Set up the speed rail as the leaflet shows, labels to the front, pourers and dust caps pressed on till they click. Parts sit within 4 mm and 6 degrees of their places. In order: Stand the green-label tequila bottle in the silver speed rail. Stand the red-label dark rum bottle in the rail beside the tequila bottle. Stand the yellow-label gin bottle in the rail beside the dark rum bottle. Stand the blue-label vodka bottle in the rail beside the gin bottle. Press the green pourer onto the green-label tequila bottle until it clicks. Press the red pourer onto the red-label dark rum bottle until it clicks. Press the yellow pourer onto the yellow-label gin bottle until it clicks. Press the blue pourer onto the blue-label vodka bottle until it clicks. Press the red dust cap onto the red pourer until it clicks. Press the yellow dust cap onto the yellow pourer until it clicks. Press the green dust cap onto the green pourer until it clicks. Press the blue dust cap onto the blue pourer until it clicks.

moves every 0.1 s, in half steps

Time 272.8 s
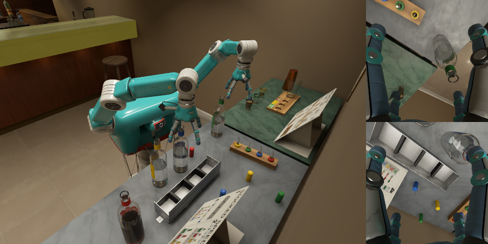C536 R500626404500600499579501562126t500427623i572500623m500572623r428500623e434596419 L566620475501600500421500438126t500573623i573500623m500427623r427500623e549591542

R499498502 L499498502
R499494502 L497496501
R499488502e500500489 L497490501e509500499
R497480503e499498480 L497480501e517498500
R497474501e499492478 L499474502e517492500
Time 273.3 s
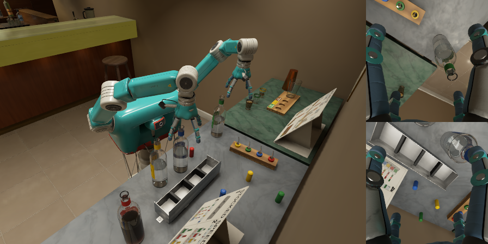C536 R500623404500600500579500562126t500427623i572500623m500572623r428500623e434596417 L566617475501600500421500438126t500573623i573500623m500427623r427500623e551591541

R497468501e502486484 L499468504e515484499
R499460502e502478488 L499460504e513476500
R499454502e503474491 L497454501e510470497
R499448502e508472495 L497448501e508466495
R499442502e511472500 L497444501e507466492
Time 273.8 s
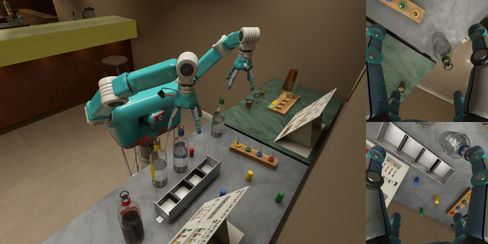C536 R500611404500600500579500562126t500427623i572500623m500572623r428500623e435590414 L566605476501600499422500438126t500573623i573500623m500427623r427500623e554584541

R499446502e509470499 L499446502e507466494
R499452502e504466500 L499450502e504464495
R499456502e503466499 L499454502e503464497
R499454502e503466499 L497456501e505464498
R498454499e501466496 L497456501e505464498
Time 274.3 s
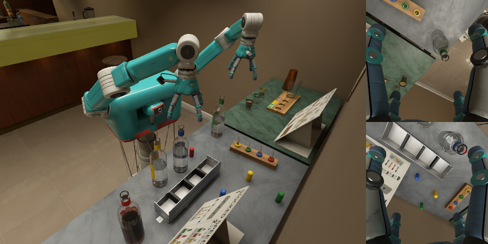C536 R500599404500600500579501562126t500427623i572500623m500572623r428500623e437581415 L566593476501600499422500438126t500573623i573500623m500427623r427500623e555574539

R498454499e501464498 L500456500e505462498
R499454502e502462501 L500454500e503462497
R499452502e501458503 L497452501e503462497
R499452502e500456504 L497452501e503462497
R499452502e500456504 L499452502e503462497
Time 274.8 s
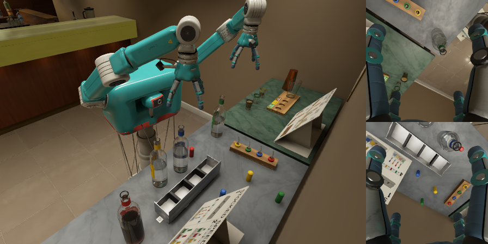C536 R500586404500600500579500562126t500427623i572500623m500572623r428500623e438569415 L566581475500600499422500438126t500573623i573500623m500427623r427500623e556563538

R499456502e499458502 L499456502e505462498
R499454502e499458502 L499456502e503462497
R498456499e500458500 L497456501e503462499
R499454502e499458502 L497454501e501460498
R499454502e501458503 L499454502e501458498
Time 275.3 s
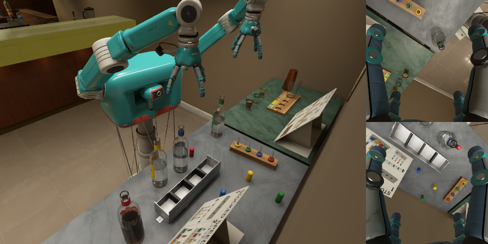C536 R500575404500600500579500562126t500427623i572500623m500572623r428500623e438558416 L566569475501600499422500438126t500573623i573500623m500427623r427500623e557553538

R499456502e498458499 L499456502e500458500
R497456501e498458499 L499456502e500458500
R497454501e499458502 L497454501e498458499
R499454502e501460503 L497454501e499458497
R499456502e500460500 L499456502e500460500
